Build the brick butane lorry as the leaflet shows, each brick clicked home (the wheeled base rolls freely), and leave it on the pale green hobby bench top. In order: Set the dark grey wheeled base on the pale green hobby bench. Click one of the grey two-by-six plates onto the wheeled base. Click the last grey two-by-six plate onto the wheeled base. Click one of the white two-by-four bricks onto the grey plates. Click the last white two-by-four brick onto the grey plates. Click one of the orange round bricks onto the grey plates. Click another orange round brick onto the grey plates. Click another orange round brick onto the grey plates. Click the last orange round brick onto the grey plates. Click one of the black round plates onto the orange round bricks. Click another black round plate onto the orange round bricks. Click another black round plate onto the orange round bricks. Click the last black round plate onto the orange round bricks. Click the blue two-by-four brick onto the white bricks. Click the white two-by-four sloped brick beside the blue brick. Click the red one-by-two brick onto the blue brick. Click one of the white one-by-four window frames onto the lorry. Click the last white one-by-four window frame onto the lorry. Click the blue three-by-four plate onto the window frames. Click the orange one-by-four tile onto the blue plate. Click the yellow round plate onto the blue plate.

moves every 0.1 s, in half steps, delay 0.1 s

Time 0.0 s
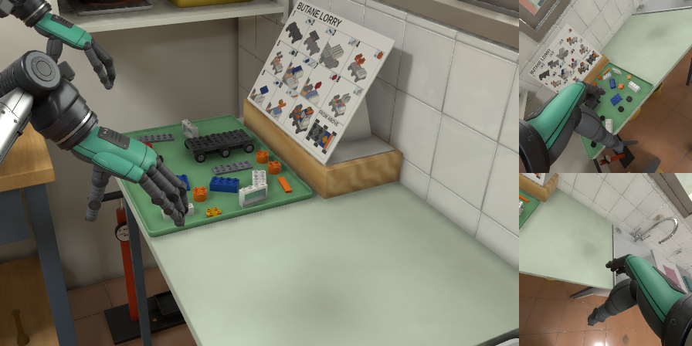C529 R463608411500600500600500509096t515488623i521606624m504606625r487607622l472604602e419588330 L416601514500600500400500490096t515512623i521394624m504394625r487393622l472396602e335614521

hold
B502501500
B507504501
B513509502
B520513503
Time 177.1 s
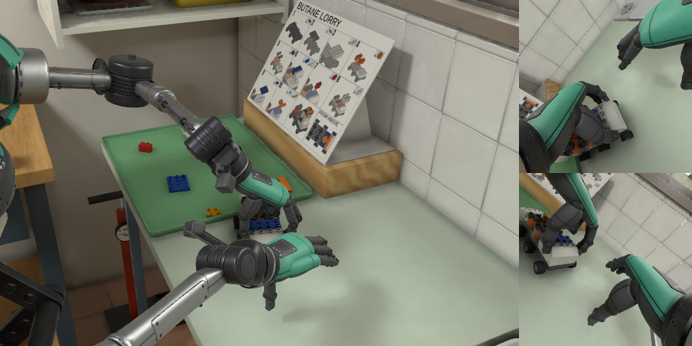C529 R520654431522592532569462562096t515488623i521606624m504606625r487607622l472604602e444612332 L509653460498600500401498486058t515493624i524420625m506420625r490457556l478458551e438605529

Lt500501500i500499500m500499500
L500494500t500501500i500499500
L500484500t500501500i500498500m500498500
L500474500t500502500i500498500m500498500
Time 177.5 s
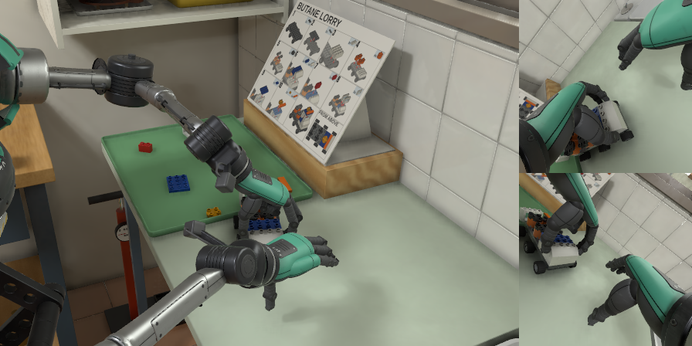C529 R520654431522592531569462562096t515488623i521606624m504606625r487607622l472604602e444612332 L509652460498600500401498486062t515495624i524418626m506418625r490457556l478458551e438605529

L498468501t500504500i500493500m500494500r500501501l500501501
L498470501i500493500m500493500r500503503
L500480500t500501500r500502506l501502505
Lt500499500l501501504
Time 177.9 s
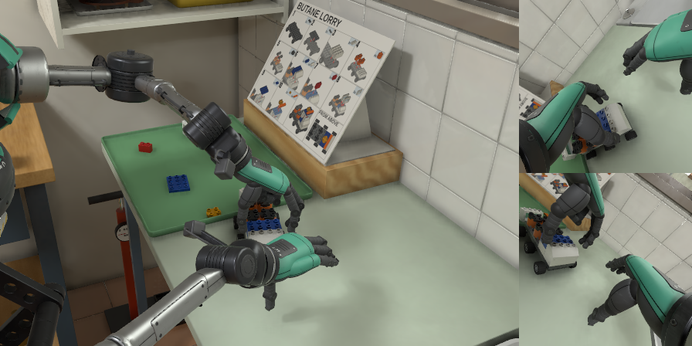C529 R520654431522592532569462562096t515488623i521606624m504606625r487607622l472604602e444612332 L509646460498600500401499486073t515499624i524411626m506411625r490460559l478460552e438603529

Lr500500503
Lt500498500r500500502l501501503
Lr500500502l500500502
Lt500501500i498497500m500505499r500500502
Lt500506500i496492500m499522491r500500502l500499501
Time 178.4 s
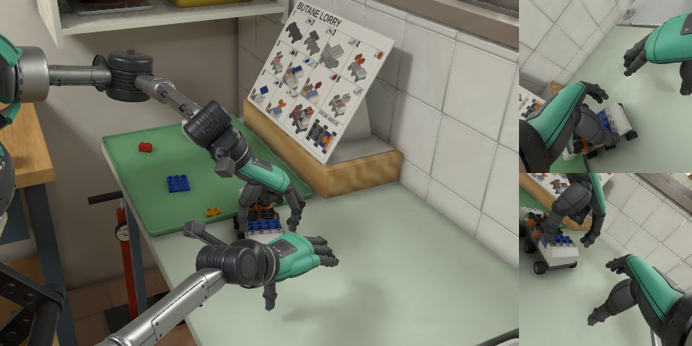C529 R520654431522592532569462562096t515488623i521606624m504606625r487607622l472604602e444612332 L509646460498600500401498486071t515497624i524411626m506411625r490460563l479461557e438603529

Lt501512500i494488500m499541470r500500502l500500501
Lt501513499i494489499m500538456r500500502l500500502
Li495492498m501522464
Lt500504499
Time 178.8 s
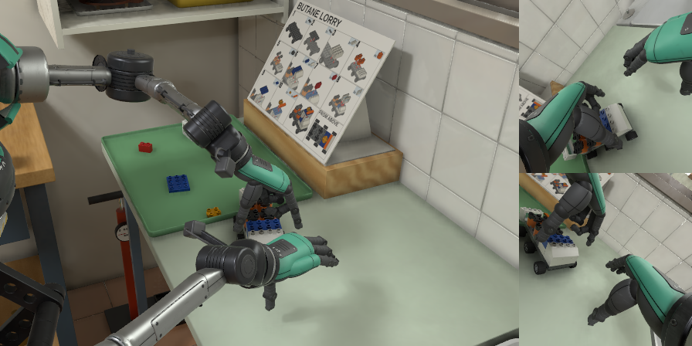C529 R520654431522592532569462562096t515488623i521606624m504606625r487607622l472604602e444612332 L509646460498600500401498486069t515510624i517397625m506454588r490460566l478460559e438603529

Lm500502493
Lm500500495l501501500
L499498503t500497501i500503501
L490486515500508500500t500492501i500508501
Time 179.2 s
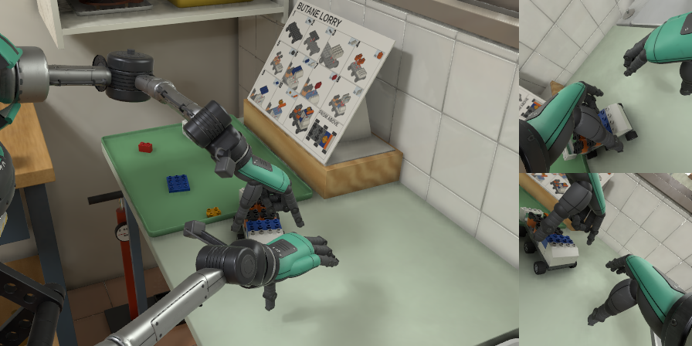C529 R520654431522592532569462562096t515488623i521606624m504606625r487607622l472604602e444612332 L509646460498600500401498486071t515512623i515395624m506456575r490460566l479461559e438603529

L479476531500516500500t500489501i500511501
L462482558500528500500t500488500i500512500
L448496580500538500500t500489500i500513500
L440504591500544500500t500488500i500514500e402490598
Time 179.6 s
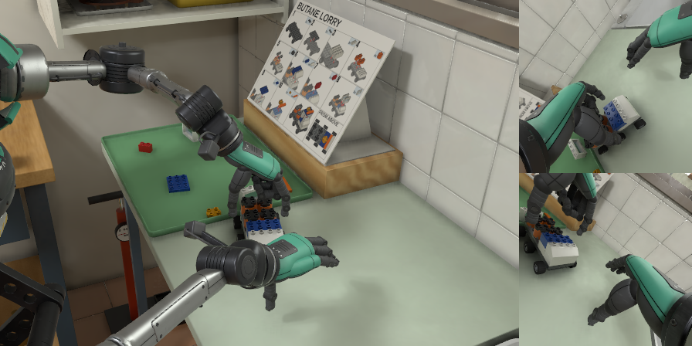C529 R521654431522592532569462562096t515488623i521606624m504606625r487607622l472604602e444612332 L503643469499600501400499500052t515499624i515408625m506456574r490460566l479461559e433601537

L439508592500546500500t500486500i500514500e391484591
L439510592498546501500t500487500i500513500
L439510592498546501500t500489500i500505500
L439512592500546500500t500498500i500504500
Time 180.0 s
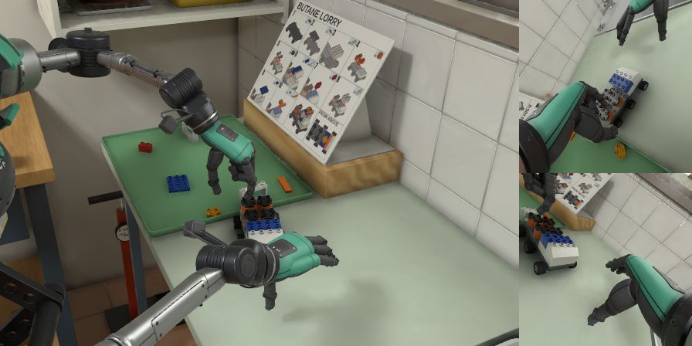C529 R520654431522592532569462562096t515488623i521606624m504606625r487607622l472604602e444612332 L489646490499600501407499537026t515482624i516426625m506456574r490460566l479461559e405598558

L440510594500546500500t500499500
L440512594499546503500t500501500i499500500
L440510594499546503500t500493499i500507499m500500499r500500499
L440510594501546502500t500498500i500501500m501500500r500499500
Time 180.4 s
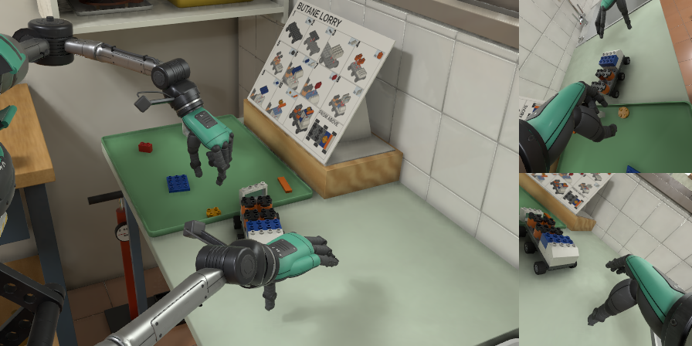C529 R520654431522592532569462562096t515488623i521606624m504606625r487607622l472604602e444612332 L476648509500600501424499565024t515480624i515427625m506456574r490460566l479461559e384594563

L438512595500546500500t500495499i500504499r500500499
L437512593499546503500t500501500i500498500m500500501r500500501
L439512592499548503500
L439512592499548503500i500498501
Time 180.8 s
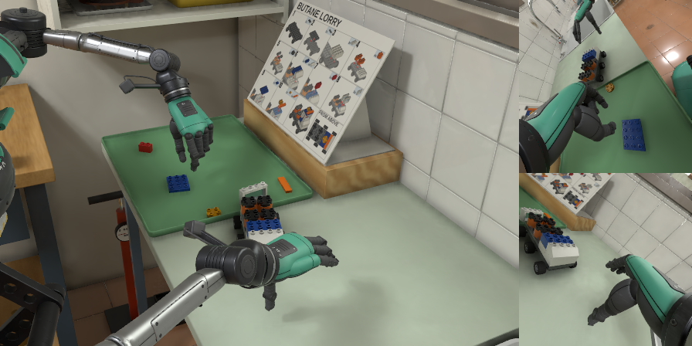C529 R520654431522592532569462562096t515488623i521606624m504606625r487607622l472604602e444612332 L463650528501600501449500586020t515478624i515429625m506457574r490460566l479461559e372590564

L439512592499546503500
L439512592499546503500
L437512593501548502500
L437512593502548503500
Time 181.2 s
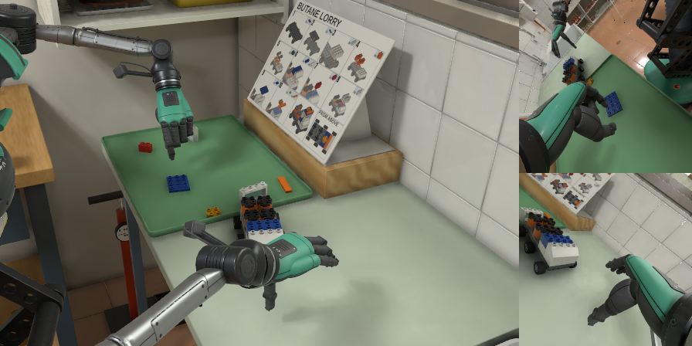C529 R520654431522592532569462562096t515488623i521606624m504606625r487607622l472604602e444612332 L450652547501600500481500598022t515479624i515428625m506457574r490460566l479461559e368588563

L439512592500548504500
L439514590500546504500
L442516586500544504500
L451522574502536503500
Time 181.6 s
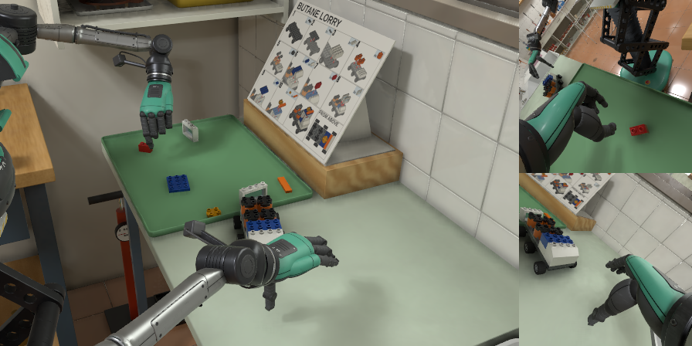C529 R520654431522592532569462562096t515488623i521606624m504606625r487607622l472604602e444612332 L439654564501600500509500600022t515479624i515428625m506457574r490460566l479461559e369588563

L463526552501528502500
L480532528501516502500
L493530509
L498520501
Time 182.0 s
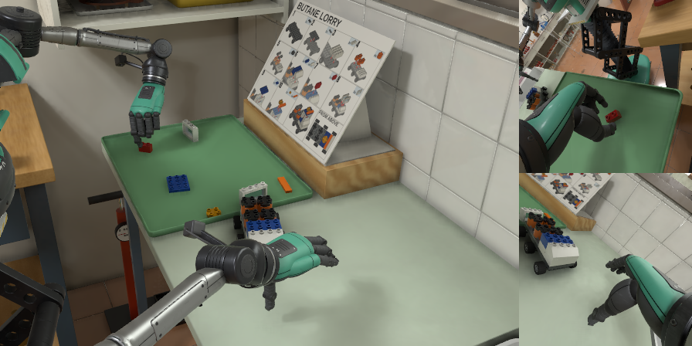C529 R520654431522592531569462562096t515488623i521606624m504606625r487607622l472604602e444612332 L433661573501600500526500597022t515479624i515428625m506457574r490460566l479461559e371590564

L500508500501500502500
hold
hold
L500502500t500498500i500503500
L500506500500498500500t500495500i500505500
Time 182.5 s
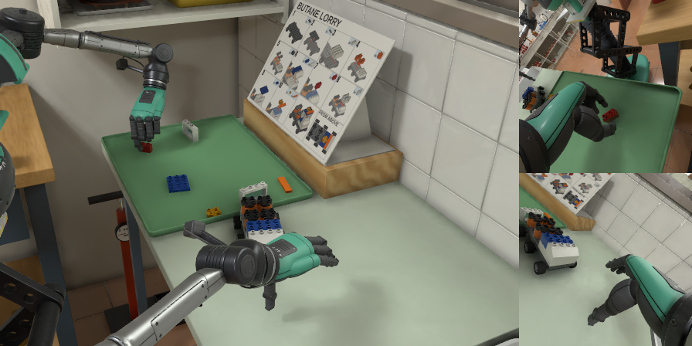C529 R520654431522592531569462562096t515488623i521606624m504606625r487607622l472604602e444612332 L433662573500600500526500597022t515479624i515428625m506457574r490460566l479461559e372591564

hold
Li500505500
Lt500497500i500505500
Lt500497500i500505500
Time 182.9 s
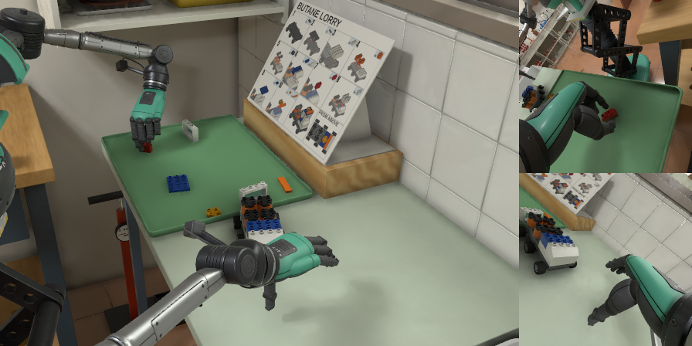C529 R520654431522592531569462562096t515488623i521606624m504606625r487607622l472604602e444612332 L433663573500600500525500597014t515474624i516433626m506457574r490460566l479461559e372591564

Lt500497500i500505500
Lt499497500i500506500
Lt499497500i500506500
Lt500496500i501506500
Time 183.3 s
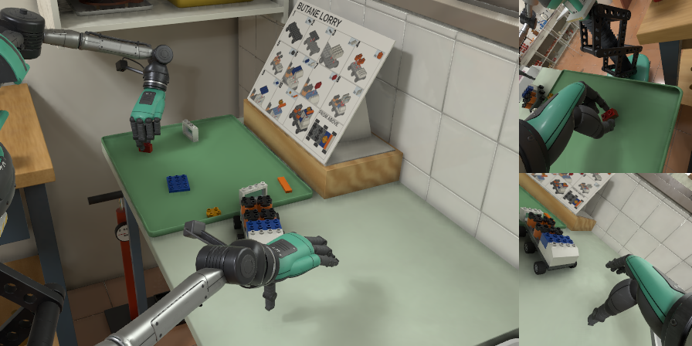C529 R520654431522592532569462562096t515488623i521606624m504606625r487607622l472604602e444612332 L433663573500600500525500597007t515470624i516440626m506457574r490460566l479461559e372591564

Lt500496500
Lt501491497i502510496m500500499r500500499
Lt502481493i503520491m500500497r500500497l500499498
Lt503473489i505527486l501500497
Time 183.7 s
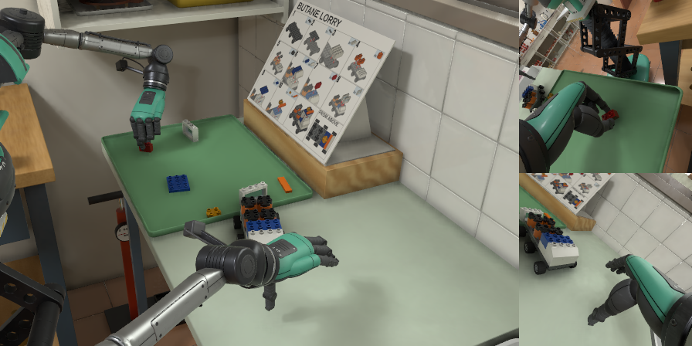C529 R520654431522592532569462562096t515488623i521606624m504606625r487607622l472604602e444612332 L433663573500600500525500597005t515469624i516442626m506457574r490460566l479461559e372591564

L501496497m500500497r500500497l501500497
L505480492t503473489i505526487m500500497r500500497l501500497
L511464484500498500500m500500497r500500497
L528462458500494500500m500500497r500500497l500500498
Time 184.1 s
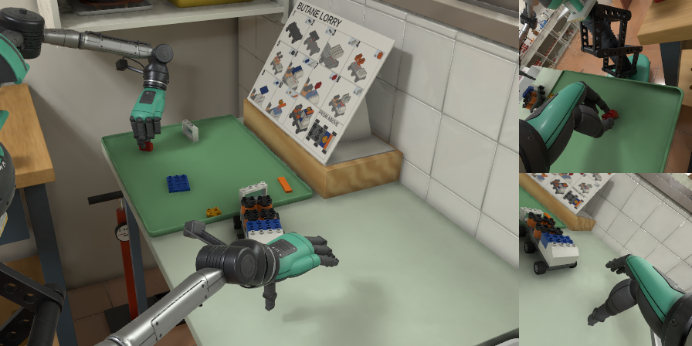C529 R520654431522592531569462562096t515488623i521606624m504606625r487607622l472604602e444612332 L434660572500600500525500597003t515468624i516444625m506456570r490460562l479461555e371590564

L549468429500492500500m500500497r500500497l500500498
L562476412500490500500
L564480408498490501500m500500497r500499497l500499498
L563484407497490499500
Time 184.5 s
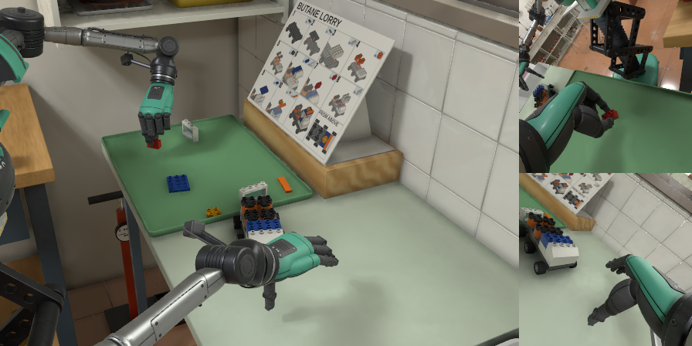C529 R520654431522592531569462562096t515488623i521606624m504606625r487607622l472604602e444612332 L442654560500600501520499598003t514468624i517444625m506456567r491460559l479461553e373590564

L563484407499490498500t504474489m500500497
L565484406499488498500m500499498r499499499l500499499e544508499
L565482406500488500500
L565482406500490500500
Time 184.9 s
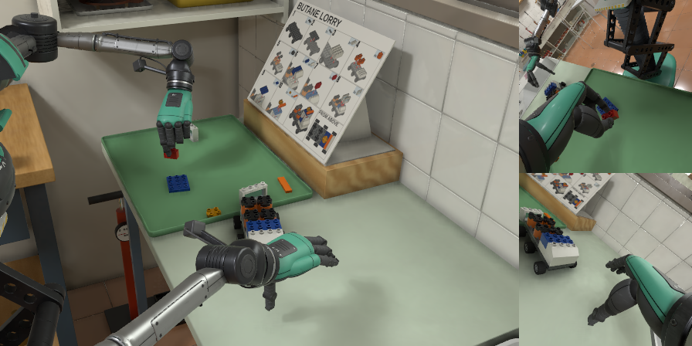C529 R520654431522592531569462562096t515488623i521606624m504606625r487607622l472604602e444612332 L457651538499600500511500599003t515468624i517444625m506456564r490459557l479459551e384593563

L562484405499490498500m500500499r500498499l500499499
L565482406499488498500
L563482407499488498500
L563484407497490499500
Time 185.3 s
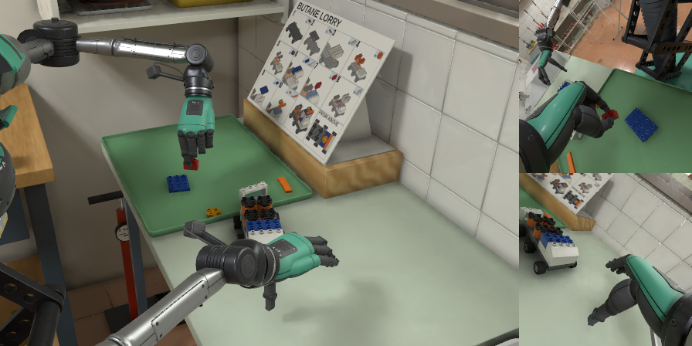C529 R520654431522592531569462562096t515488623i521606624m504606625r487607622l472604602e444612332 L471647519499600500503500600003t515468623i517444625m506455563r490457556l478458551e397597561

L563484407499490498500e571504474
L565482406499488498500
L563482407499488498500
L562484405499490498500t505474489
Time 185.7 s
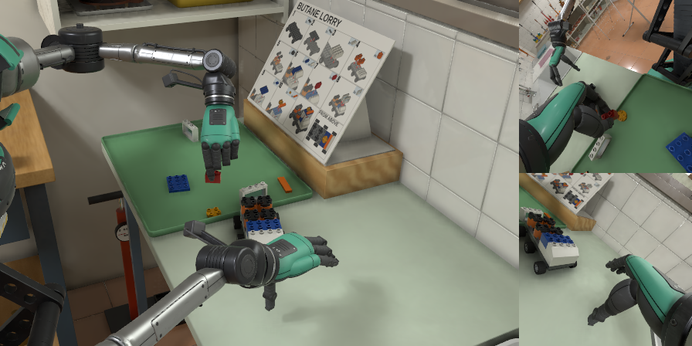C529 R520654431522592531569462562096t515488623i521606624m504606625r487607622l472604602e444612332 L483644502499600500497500600003t515468623i517444625m506455563r490457556l478458550e409598556

L563484407500490500500
L563484407500488500500e572494445
L563484407499488498500e567490441
L560490413501490497500e562490440
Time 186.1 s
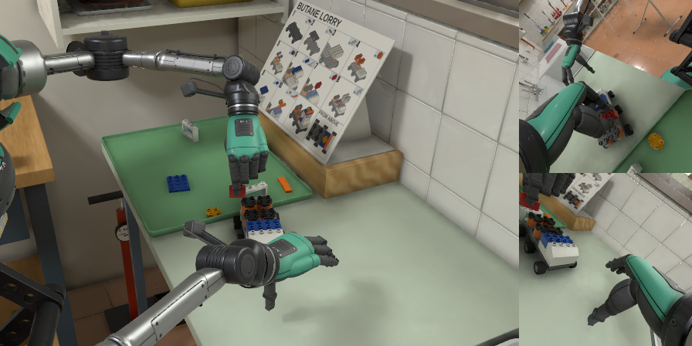C529 R521654431522592531569462562096t515488623i521606624m504606625r487607622l472604602e444612332 L497640479498600499488500599003t515468623i517444625m506455563r490457556l478458550e428597543

L552498423499492498500
L535514449499494498500
L520524474
L508524493
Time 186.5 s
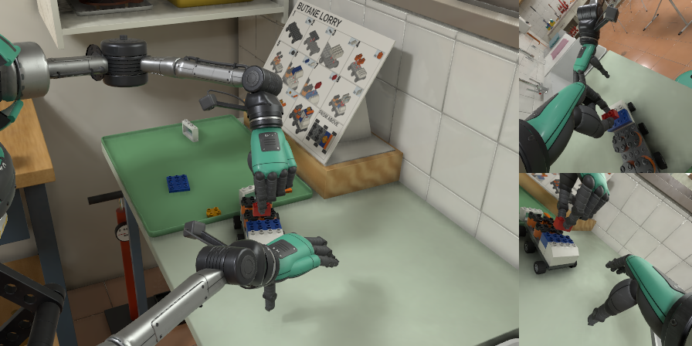C529 R521654431522592532569462562096t515488623i521606624m504606625r487607622l472604602e444612332 L507641465498600499483501598003t515468623i517444625m506455563r490457556l478458550e436598533

L500514500
hold
hold
hold
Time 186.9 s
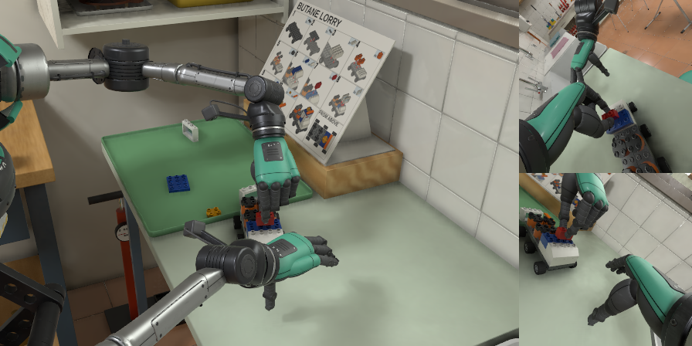C529 R520654431522592532569462562096t515488623i521606624m504606625r487607622l472604602e444612332 L507644465499600499483501598003t515468623i517444625m506455563r490457556l478458550e436599533

L500502500
L498504501499498498500
L498506501
L500506500499500498500
L500506500
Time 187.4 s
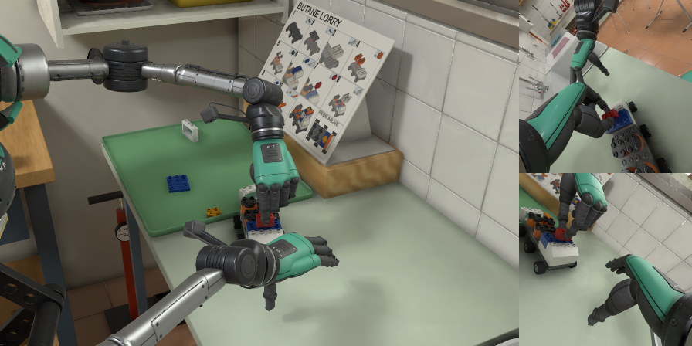C529 R520654431522592532569462562096t515488623i521606624m504606625r487607622l472604602e444612332 L507645465500600498482501598003t515468623i517444625m506455563r490457556l478458550e436600534

L500506500
hold
hold
hold
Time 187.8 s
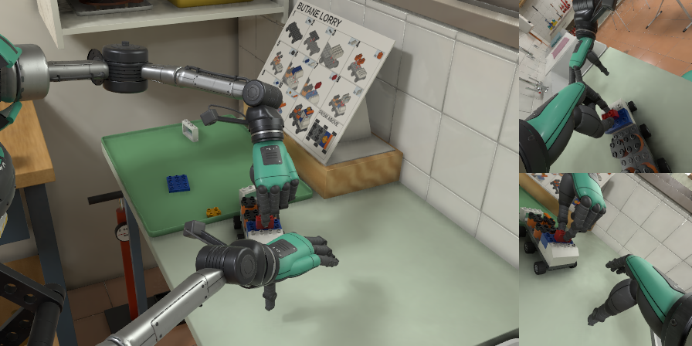C529 R520654431522592532569462562096t515488623i521606624m504606625r487607622l472604602e444612332 L507646465500600498482502598003t516468623i517444625m506455563r490457556l478458550e436600534

hold
L500508500
L500514500
L500516500
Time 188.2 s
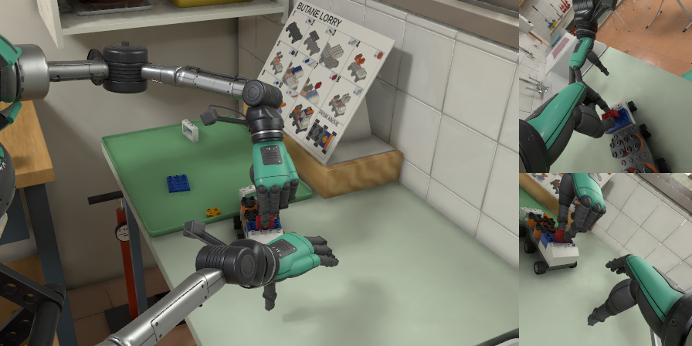C529 R520654431522592532569462562096t515488623i521606624m504606625r487607622l472604602e444612332 L507646465500600498482502598003t516468623i517444625m506455563r490457556l478458550e436600534

L500514500
L500516500504500500500
L500514500507500500500
hold
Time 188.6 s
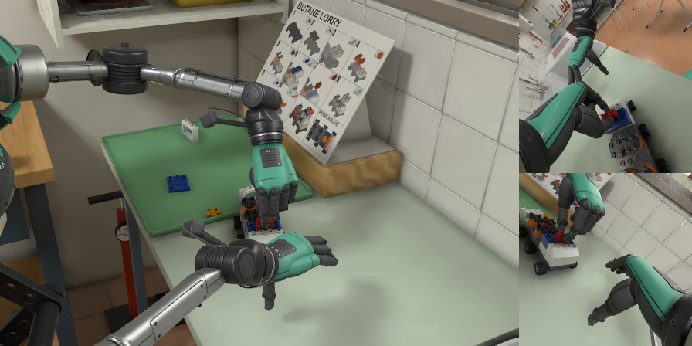C529 R520654431522592532569462562096t515488623i521606624m504606625r487607622l472604602e444612332 L507647465501600499482501598003t516468623i517444625m506455563r490457556l478458550e436600533

L499514503502500503500
L499510503499500503500
L499506503498500501500
L499502503497500499500
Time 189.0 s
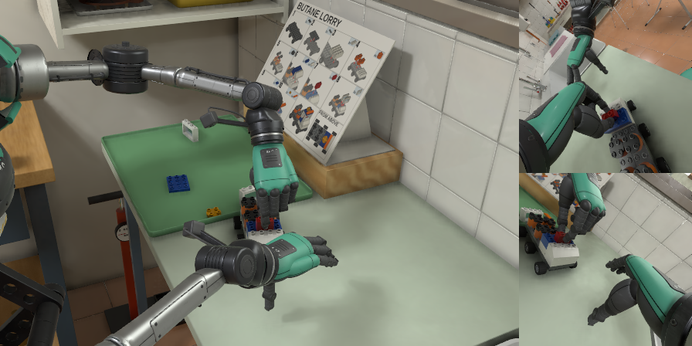C529 R520654431522592532569462562096t515488623i521606624m504606625r487607622l472604602e444612332 L507647465500600500482500598003t516468623i517444625m506455563r490457556l478458550e436600533

L499500503497500499500
hold
hold
hold
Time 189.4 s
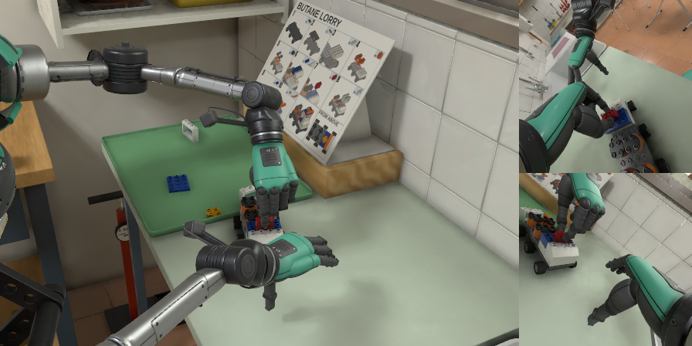C529 R520654431522592532569462562096t515488623i521606624m504606625r487607622l472604602e444612332 L507647465501600498482502598003t516468623i517444625m506455563r490457556l478458550e435601534

L500500500t503486496i502514495
L500498500t501500500i500501500
Lt500501500i500499500
L500494500t500501500i500499500
L499476503500496500500t500501499i500498499
L500458507500488500500t500502499i500498499e492474514
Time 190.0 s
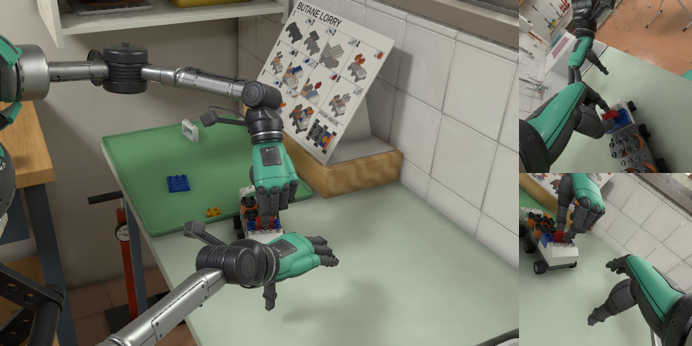C529 R520654431522592532569462562096t515488623i521606624m504606625r487607622l472604602e444612332 L507646465501600499482501598007t516470624i517442626m506455563r490457556l478458550e435600534

L496462525500470500500t500508500i499489500m500501504r500501504l500501503
L495480543500452500500t500513501i499484501
L494500552500440500500t500517501i499481500m500501508r500502507l501502506
L493510555500436500500t499518501i499482500m500501507l500501503
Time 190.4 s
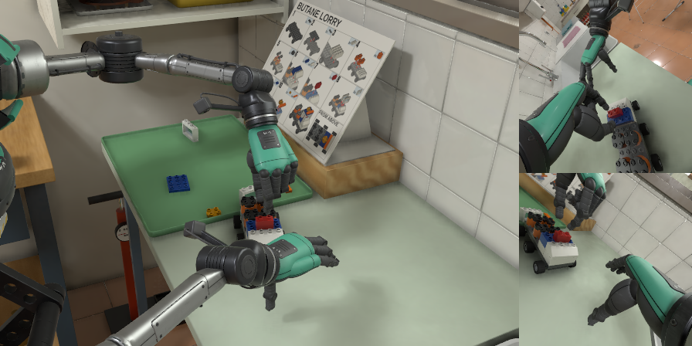C529 R520654431522592532569462562096t515488623i521606624m504606625r487607622l472604602e444612332 L507640471501600499457501590022t516480624i516429626m506456566r490458559l478459553e428596543

L494516557500434500500t499518501i499482500m500500506r500499503
L494516557500434500500t500516500i500484500r500500502l500500502
L495516554500434500500t500509500m500499502r500500502e462486530
L495516554500436500500
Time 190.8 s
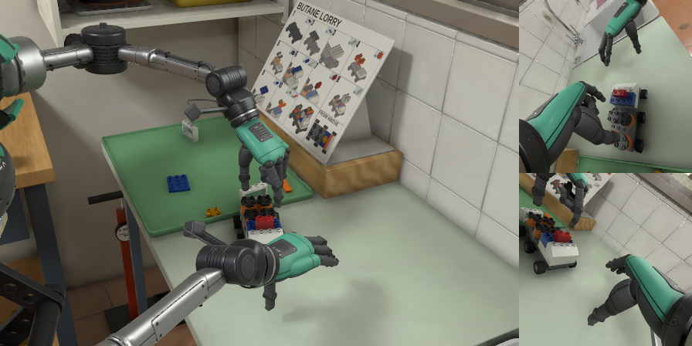C529 R520654431522592532569462562096t515488623i521606624m504606625r487607622l472604602e444612332 L506643482501600500424501566051t515499625i515409626m506457573r490458564l478460556e421594549

L493516555500436500500i500498500r500501501l500500502
L493516555500434500500r500501501
L493516555500434500500l501500501
L495518554498434501500
